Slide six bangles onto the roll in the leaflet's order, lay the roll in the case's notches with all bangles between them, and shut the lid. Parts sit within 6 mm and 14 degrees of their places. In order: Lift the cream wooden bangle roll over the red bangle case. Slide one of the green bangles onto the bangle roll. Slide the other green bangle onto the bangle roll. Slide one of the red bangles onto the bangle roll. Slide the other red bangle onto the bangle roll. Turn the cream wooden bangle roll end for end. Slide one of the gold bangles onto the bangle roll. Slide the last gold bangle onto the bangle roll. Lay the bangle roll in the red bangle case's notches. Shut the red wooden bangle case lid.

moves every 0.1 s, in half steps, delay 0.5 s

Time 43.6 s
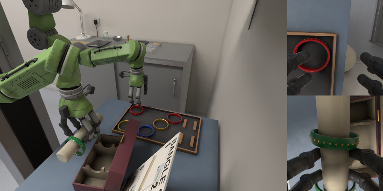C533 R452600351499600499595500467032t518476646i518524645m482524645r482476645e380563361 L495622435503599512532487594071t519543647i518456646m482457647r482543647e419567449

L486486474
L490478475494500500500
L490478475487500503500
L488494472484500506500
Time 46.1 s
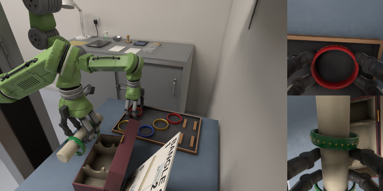C533 R452601351499600499595500467032t518476645i518524645m482524645r482476646e380563361 L490629421500600500533500595054t519534646i518464646m482464646r482535646e417569448

L474484471464500513500t500494499
L476484471464500513500t500492499i500512498m500511498r500488498
L474484471464500513500t500491499i500513498m500513498r500486498
L474484471464500513500t499491498r500486497
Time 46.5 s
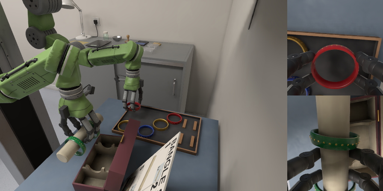C533 R452600351499600499595500467032t518476645i518524645m482524645r482476646e380563361 L487618417495599484533516593056t519535646i518463646m482464646r482536647e417564450

L474486473464500513500
L474486473464500513500t499492499i500512498m500512498r500488498
L474486471464500513500
L474486471464500513500
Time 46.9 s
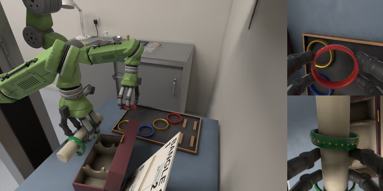C533 R452600351499600499595500467032t518476645i518524645m482524645r482476646e380563361 L482614410486591460530542585056t519535647i518463646m482464647r482536647e415563452

L474486471464500512500
L474486471464500512500
L474486471464500513500t500493498i500511498m500511498r500489498
L474488471464500513500m500510498
